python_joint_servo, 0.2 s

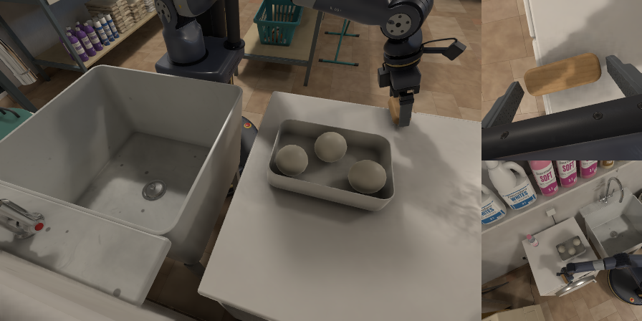R joints -71 70 25 10 65 152, 267 714 335, -3 37 -93, 99 11 1, 110. Torso joints 440. Camera 829 489 732, -57 -22 -79, -31 95 -4
arm.servo_j([-1.242, 1.216, 0.434, 0.169, 1.140, 2.659])
arm.gripper.move(0.110)
torso.move(0.440)

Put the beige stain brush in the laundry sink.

arm.servo_j([-1.246, 1.243, 0.420, 0.169, 1.123, 2.658])
